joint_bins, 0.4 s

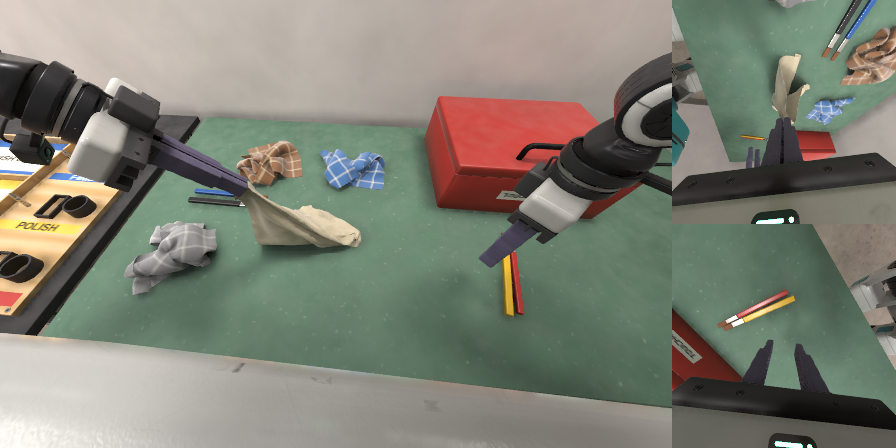R joints 89 62 -82 124 94 -96 18, 370 -251 913, 1 1 -100, -70 72 0, 40. L joints 101 81 -86 129 113 -63 -20, 389 188 1007, 25 -58 -78, 92 40 0, 2. Torso joints 312. Base. Head 6 54. Camera 143 7 1271, 58 6 -81, 10 -99 0

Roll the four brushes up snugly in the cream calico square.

128 128 128 128 128 128 128 80 122 151 128 138 134 116 103 0 128 128 128 128 128 128
